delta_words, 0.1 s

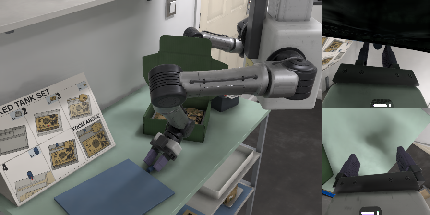R 96 725 1655, -33 94 -2, -5 0 100, 94. L -21 806 1028, -59 54 -60, 71 0 -70, 36. Base. Camera 832, 0 49 87, 100 -1 0

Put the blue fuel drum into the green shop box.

R right 0 tipaway 0 L right 0 tipaway 0 close 7 B500500500
